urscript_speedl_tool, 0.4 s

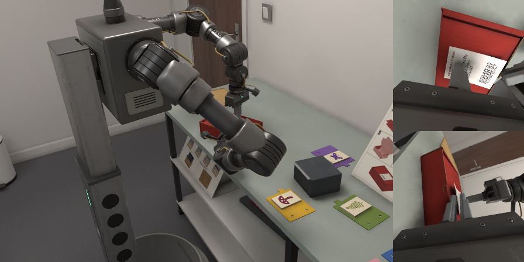R 60 720 1315, 3 11 99, 9 -99 11, 8. L 120 726 1400, 0 100 0, -67 0 -74, 0. Base. Camera 809, -4 48 87, 100 8 0

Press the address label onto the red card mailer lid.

speedl(in_tool([-0.087, 0.052, -0.193, 0.00, 0.00, 0.00]), a=5) # right
rq_move(234) # right
speedl(in_tool([0.000, 0.054, -0.038, 0.00, 0.00, 0.00]), a=5) # left
rq_move(255) # left
set_base([0.000, 0.000, 0.000])
